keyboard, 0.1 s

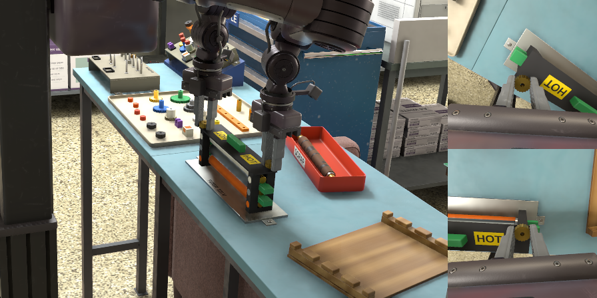R 134 592 1410, 0 100 0, 54 0 -84, 23. L -8 593 1624, 0 100 0, 80 0 -59, 23. Base. Camera 706, 2 37 93, 100 -6 0

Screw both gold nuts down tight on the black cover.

R> z15 L> z10
